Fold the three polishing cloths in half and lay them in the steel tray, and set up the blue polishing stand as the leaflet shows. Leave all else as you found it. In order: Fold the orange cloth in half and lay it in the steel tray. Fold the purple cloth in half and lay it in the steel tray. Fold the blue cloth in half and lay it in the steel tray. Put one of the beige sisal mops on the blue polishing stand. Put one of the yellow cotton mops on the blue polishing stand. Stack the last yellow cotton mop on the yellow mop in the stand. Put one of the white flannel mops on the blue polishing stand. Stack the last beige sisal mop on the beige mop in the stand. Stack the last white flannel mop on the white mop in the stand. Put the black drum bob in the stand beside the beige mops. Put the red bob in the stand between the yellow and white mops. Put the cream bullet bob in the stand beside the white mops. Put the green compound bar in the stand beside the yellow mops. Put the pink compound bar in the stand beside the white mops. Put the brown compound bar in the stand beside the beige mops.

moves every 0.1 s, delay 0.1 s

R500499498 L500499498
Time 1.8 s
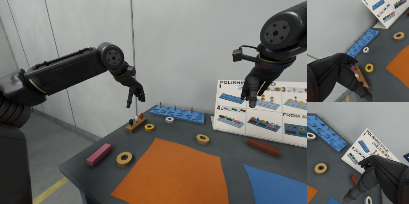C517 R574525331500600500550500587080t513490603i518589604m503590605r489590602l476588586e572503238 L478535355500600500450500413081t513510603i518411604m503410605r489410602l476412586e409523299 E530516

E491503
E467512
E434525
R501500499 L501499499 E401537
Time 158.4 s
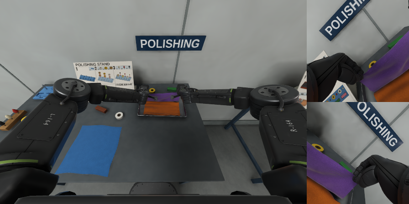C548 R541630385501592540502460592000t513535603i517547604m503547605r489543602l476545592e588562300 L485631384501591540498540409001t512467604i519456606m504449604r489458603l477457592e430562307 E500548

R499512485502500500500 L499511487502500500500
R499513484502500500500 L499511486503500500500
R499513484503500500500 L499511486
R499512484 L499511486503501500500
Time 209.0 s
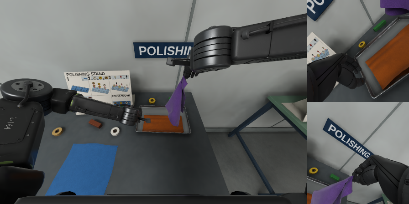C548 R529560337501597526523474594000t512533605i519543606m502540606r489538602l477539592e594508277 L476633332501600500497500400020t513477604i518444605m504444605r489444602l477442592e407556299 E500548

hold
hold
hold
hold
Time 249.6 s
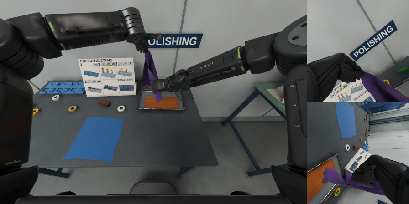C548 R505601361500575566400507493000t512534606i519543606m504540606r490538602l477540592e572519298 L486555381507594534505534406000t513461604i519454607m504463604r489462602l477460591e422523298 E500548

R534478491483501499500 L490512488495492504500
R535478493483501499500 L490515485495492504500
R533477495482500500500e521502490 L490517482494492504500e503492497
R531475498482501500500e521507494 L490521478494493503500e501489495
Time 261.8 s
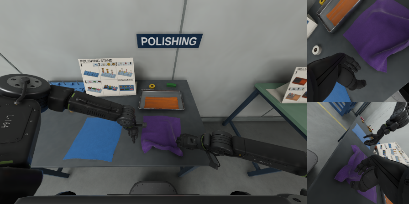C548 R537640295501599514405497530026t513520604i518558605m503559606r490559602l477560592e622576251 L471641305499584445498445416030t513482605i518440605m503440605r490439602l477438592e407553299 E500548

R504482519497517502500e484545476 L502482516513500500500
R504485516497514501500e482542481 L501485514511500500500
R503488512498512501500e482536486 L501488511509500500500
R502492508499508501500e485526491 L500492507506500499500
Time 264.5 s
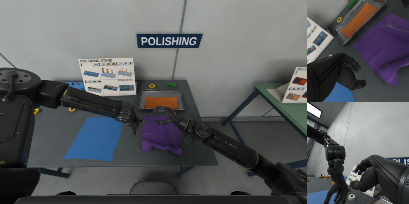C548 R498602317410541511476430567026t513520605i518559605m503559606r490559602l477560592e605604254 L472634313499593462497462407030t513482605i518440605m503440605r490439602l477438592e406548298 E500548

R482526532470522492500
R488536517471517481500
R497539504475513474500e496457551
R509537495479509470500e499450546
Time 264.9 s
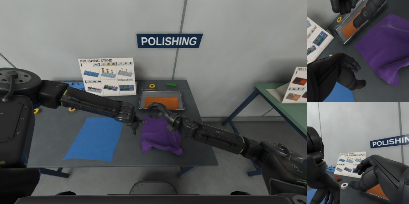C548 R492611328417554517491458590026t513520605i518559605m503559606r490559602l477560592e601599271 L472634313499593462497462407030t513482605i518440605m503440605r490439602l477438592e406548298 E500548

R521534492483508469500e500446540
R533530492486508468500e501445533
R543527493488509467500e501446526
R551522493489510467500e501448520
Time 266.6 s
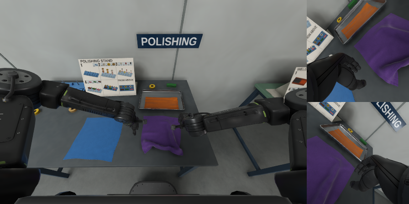C548 R536632322500600503508497600026t513520605i518559605m503559606r490559602l477561592e602555290 L472634313499593463497463407030t513482605i518439605m503439605r490439602l477438592e406548298 E500548

R499517497 L512514509513501500500
R499522496 L516517512516502500500l500496500
R499524496e493514505 L518520513518502499500
R499524495500499500500 L518520513519502499500e520524509
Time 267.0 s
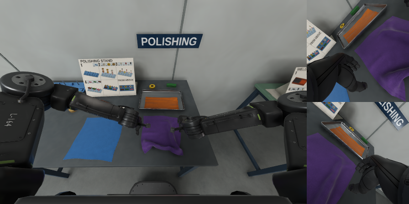C548 R535638322500600503508497600043t513512605i518567605m503568606r490568602l477569592e601559291 L477639317498597477496477403043t512489605i518433605m503433605r490432602l477431592e410552300 E500548

R500523495 L516519511520502498500e520523508
R499522495 L514518508519502498500e519524506
R499524493 L512522503514501499500
R499526491 L509525500
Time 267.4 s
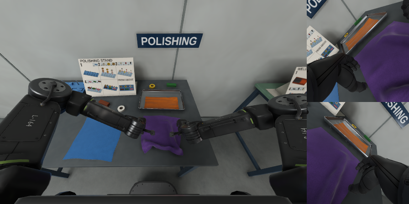C548 R535645320500600502507498600044t513511605i518567605m503568606r490568602l477569592e599563292 L482646322499600499493498400044t512489605i518433605m503433605r490432602l477430592e416559303 E500548

R499526490 L505525497503500500500
R499521491 L502521495
R499514494 L500514495
R500509497 L499509496
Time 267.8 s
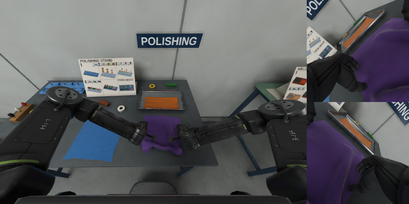C548 R535654317500600502507498600044t513511605i518567605m503568606r490568602l477569592e597569292 L484654322499600503493503400044t512489605i518433605m503433605r490432602l477430592e420568304 E500548

R500506498 L499506498
R500505499 L500505499
Re496499503 L500503499
hold
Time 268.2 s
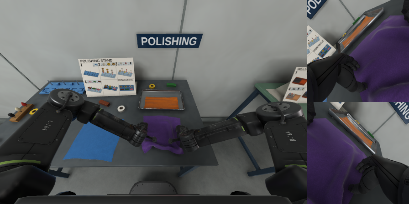C548 R535656317500600503507498600044t512511604i518567605m503568606r490568602l477569592e597571292 L484656321499600503493503400044t512489605i518433605m503433605r490432602l477430592e420570304 E500548

hold
hold
R502502499 L499502500
R504502499 L498502500t501500500
R506502499
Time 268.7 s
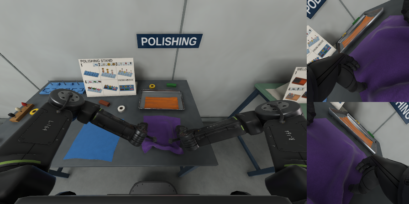C548 R535656318500600502507498600043t512511604i518567605m503568606r490568602l477569592e596571293 L484656322499600502493502400044t512489604i518433605m503433605r490432602l477430592e421570304 E500548

R507502499e506505493 L498502499t501500500
R508502499t498499500e509507490 L498502499
R508502499e509507490 L498502499
Rt494499500e506507492 Lt499500500
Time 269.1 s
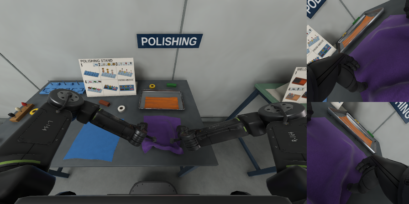C548 R537656317500600502507498600044t517511604i518567605m503568606r490568602l477569592e599571291 L484656322500600502493502400044t514489604i518433605m503433605r490432602l477430592e420570304 E500548

R504502499500500499500t493499500
Rt491499500
R502502499 Lt498501500
Rt491500500 Lt497501500
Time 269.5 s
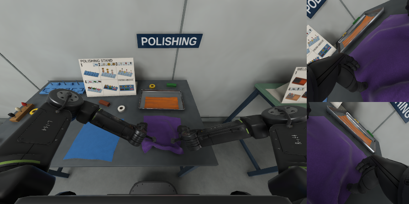C548 R538656317500600502507498600044t517511604i518567605m503568606r490568602l477569592e600572290 L484656322500600502493502400044t514489604i518433605m503433605r490432602l477430592e420570304 E500548

Rt491500500m500500499
Rt491500500
Rt492500500i500499500m500499500 Lt497500501m500501500l500501500
Rt497506500i500494500m500494500r500494500l500495500 Lt498494500i500506500m500506500r500506500l500506500
Rt499511499i500489500m500489500r500489500l500490500 Lt498489500i500511500m500511500r500511500l500511500
Rt499505499i500498500m500499500r500494500l500494500 Lt499495500i500502500m500501500r500506500l500506500
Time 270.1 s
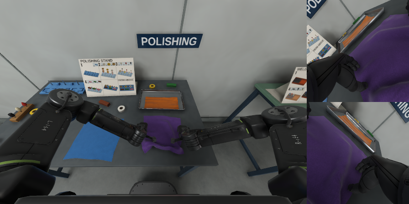C548 R538656317500600502507498600042t514511605i518566605m503566605r490567602l477568592e600572290 L484656322500600502493502400042t514488605i518434605m503434605r490433602l477432592e420570304 E500548

Rt498500499i500499500m500499500r500499500l500501500 Lt499489498i500503499m500501499r500504500l500504500
Rt498499500i500497500m500497500r500497500l500498500 Lt500486497i500503499m500501499r500503500l500503500
Rt498505500m500497500r500494500l500494500
Rt498511499i499494499m500497500 Lt500488498
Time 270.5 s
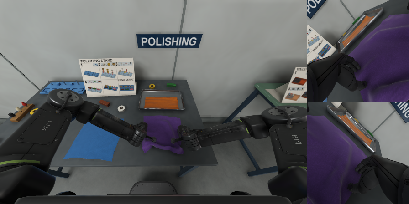C548 R538656318500600502507498600036t515512604i518560605m503561605r490560602l477563592e600572290 L484656322500600502493502400032t514484604i518441604m503439605r490441602l477440592e420570304 E500548

Rt499514498i499495498m500498499l500495500 Lt499505501i500501501m500503501
Ri500496499r500498500 Lt499501501i500499501m500500501r500502500l500502500
Rt499512498m500498499r500498500l500498500 Lt500496500i500502500m500502500r500503500l500503500
Rt499510498i500498500m500498500r500498500l500498500 Lt500492499i500504499m500502499l500503500
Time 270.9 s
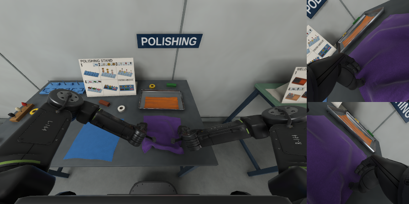C548 R538656317500600501507499600026t514517604i517553604m503557604r490554602l477556592e600572290 L483656322499600503493503400023t513478603i518443605m503442605r490444602l477442592e420570304 E500548

Rt499508499i500498500m500498500r500498500 Lm500503499r500502500
Rt499498501i500503501m500502501r500502500l500502500 Lt500492498i500503499r500502500l500502500
Rt500502500i500500501m500501500r500499500l500499500 Li500503500m500502500l500502500
Rt500507499i500497500m500499500r500498500l500498500 Lt500496499r500502500
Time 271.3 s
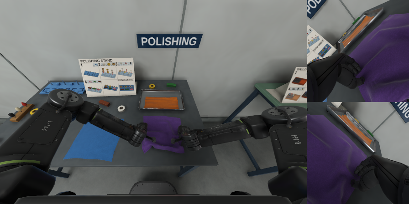C548 R538656317500600502507498600018t513523603i517552604m503556604r490553602l477554592e600572290 L483656322499600503493503400015t513473603i518446604m503444604r490447602l477445592e420570304 E500548

Ri500496499 Lt500499500i500501500l500502500
Rm500498500r500498500l500498500 Lt500502501r500502500
Rt500505499r500498500l499498500 Lt499509502i500495501m500497501r500495500l500495500
Rt500502500i500501500 Li500494501r500494500
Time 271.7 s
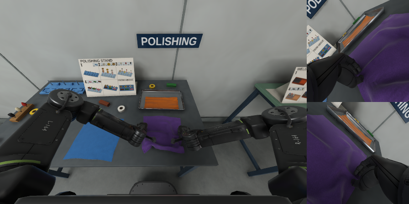C548 R538656317500600502507498600014t513526603i518550604m503555604r490551602l477553592e600572289 L483657322499600503493503400010t513470602i518448604m503445604r490449602l476447592e420570304 E500548

Rt500499501i500502501 Lt499508502i500494501
Rt500498501m500500501r500499500l500499500 Lt499508502i500495501m500497501
Lt500508502
R500500499m500499500r500499500 L500500499t500509502i500498501m500498501
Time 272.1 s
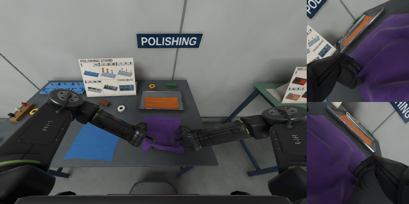C548 R538656317500600502507498600014t513526604i518551605m503555605r490549602l477551592e600572289 L483656322499600503493503400018t513474603i518443605m503444605r490443602l476442592e420570304 E500548

Ri500499500l500499500 Lt500509502m500498501
Rr500499500 Lt500509502
Lt500509502i500501500m500499501
Rt500499500 Li500502500
Lt500509501
R500501499 L499503499i500502499m500501500
R500502500 Lt500509501
Rt499498501
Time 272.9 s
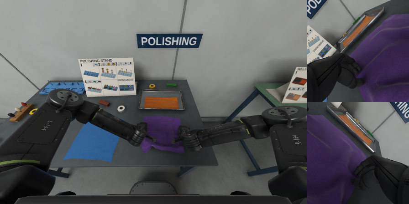C548 R538656317500600502507498600014t513526603i518550605m503554605r490548602l477550592e600572289 L483656322499600503493503400022t513478605i518443605m503443606r490443602l476442592e420570303 E500548

hold
hold
R500502500t499500500 L499503499t500499500i500503500m500506499r500504500l500505500
R500502501t500505499i500497499m500498500l500499500 L499503501t500496500r500505500
R500502502t500508498i500496499m500497500 L499503502i500504500m500506499l501506500
